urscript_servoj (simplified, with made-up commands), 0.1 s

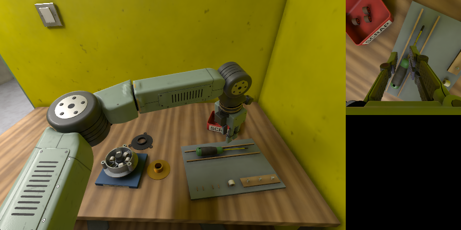R joints -26 107 90 83 84 80 -16, 838 -183 94, 27 -6 -96, -65 -74 -13, 24. Torso joints 608. Base. Camera 359 -165 511, 75 30 -58, 33 -94 -6
servoj([-0.4464, 1.8647, 1.5791, 1.4495, 1.4747, 1.4036, -0.2812])
rq_move(204)
set_torso([0.608])
set_base([0.000, 0.000, 0.0000])

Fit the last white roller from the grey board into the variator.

servoj([-0.4696, 1.8810, 1.5436, 1.5737, 1.3723, 1.5034, -0.1970])
set_base([0.000, 0.000, 0.0001])
